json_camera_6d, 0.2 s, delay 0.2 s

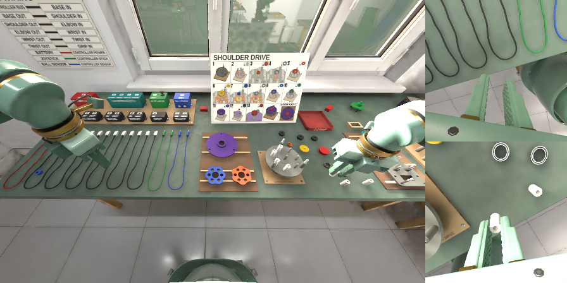R 395 96 449, 0 63 77, 94 27 -22, 14. L -304 53 389, 0 63 78, 85 41 -32, 20. Base. Head 0 51. Camera 494, 0 -63 -78
{"right": {"position": [0.395, 0.096, 0.449], "rotation": [0.343, -0.727, 0.594, 0.939, 0.267, -0.215], "gripper": 0.014}, "left": {"position": [-0.304, 0.053, 0.389], "rotation": [0.521, -0.662, 0.539, 0.853, 0.408, -0.325], "gripper": 0.020}, "base": [0.000, 0.000, 0.000], "head": [0.000, 0.891]}

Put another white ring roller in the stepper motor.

{"right": {"position": [0.316, 0.050, 0.426], "rotation": [0.550, -0.645, 0.531, 0.835, 0.422, -0.352], "gripper": 0.010}, "left": {"position": [-0.304, 0.053, 0.390], "rotation": [0.521, -0.663, 0.538, 0.854, 0.408, -0.324], "gripper": 0.020}, "base": [0.000, 0.000, 0.000], "head": [0.000, 0.891]}
